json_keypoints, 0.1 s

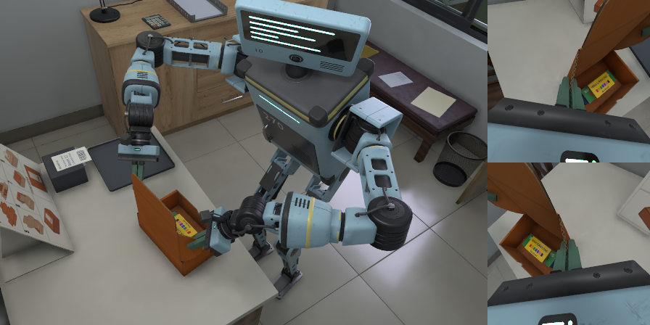R 605 -128 172, 47 51 -72, 72 -70 -2, 2. L 603 134 170, 48 -51 -72, -72 -70 1, 2. Base. Camera 955 610 1081, -52 -48 -71, -73 68 8
{"right": {"points": [548.0, -189.6, 257.8, 597.1, -120.6, 172.1, 613.0, -135.9, 171.7]}, "left": {"points": [545.1, 194.7, 256.0, 594.7, 126.3, 170.1, 610.6, 141.7, 169.8]}, "base": [0.0, 0.0, 0.000]}

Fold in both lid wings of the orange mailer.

{"right": {"points": [531.9, -168.5, 258.5, 594.2, -113.7, 171.2, 605.4, -130.8, 170.9]}, "left": {"points": [529.6, 174.3, 256.7, 592.9, 119.8, 170.1, 603.9, 136.5, 169.9]}}
